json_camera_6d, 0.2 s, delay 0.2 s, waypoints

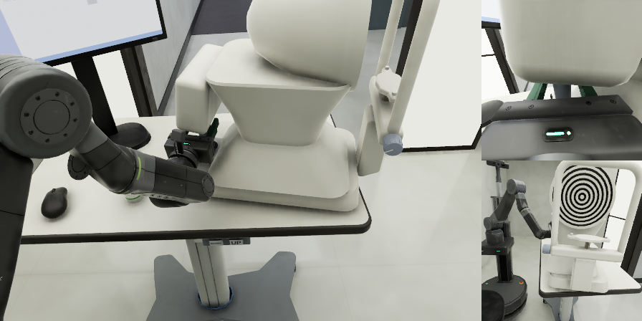R -98 -99 870, 24 -72 65, 97 12 -23, 58. Camera 627, -6 -78 -63
{"arm": {"position": [-0.098, -0.099, 0.870], "rotation": [-0.089, -0.686, -0.722, 0.966, 0.118, -0.231], "gripper": 0.058}}

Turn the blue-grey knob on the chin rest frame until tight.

{"arm": {"position": [-0.103, -0.085, 0.855], "rotation": [-0.093, -0.684, -0.723, 0.966, 0.114, -0.233], "gripper": 0.058}}
